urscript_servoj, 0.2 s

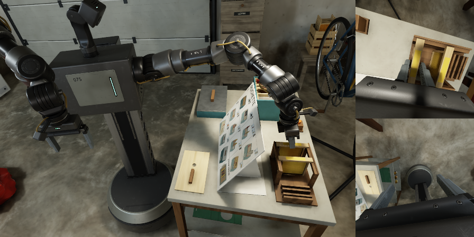R joints 149 -6 -133 101 -29 49 -158, 457 -10 310, 0 0 -100, 0 -100 0, 110. L joints -33 108 4 68 -62 12 -23, 373 808 118, 5 24 -97, 97 -23 0, 27. Torso joints 728. Base. Camera 1011 381 846, -77 -3 -64, 4 99 -10
servoj([2.5937, -0.1027, -2.3269, 1.7686, -0.5027, 0.8478, -2.7658]) # right
rq_move(0) # right
servoj([-0.5766, 1.8911, 0.0755, 1.1854, -1.0743, 0.2112, -0.3929]) # left
rq_move(193) # left
set_torso([0.728])
set_base([0.000, 0.000, 0.0000])

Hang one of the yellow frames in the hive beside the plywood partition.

servoj([-0.5797, 1.8930, 0.0765, 1.1822, -1.0738, 0.2146, -0.3937]) # left
rq_move(255) # left
set_base([0.000, 0.000, -0.0002])
